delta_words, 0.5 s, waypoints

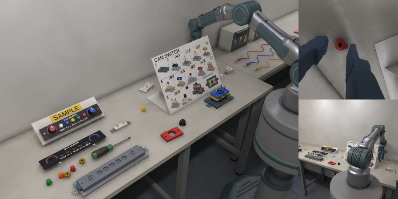R 281 919 1649, 0 100 -8, 0 -8 -100, 40. Base. Camera 956, 0 59 81, 100 0 0

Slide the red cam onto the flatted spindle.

R right 1 down 25 near 1 tipaway 0 B500500500
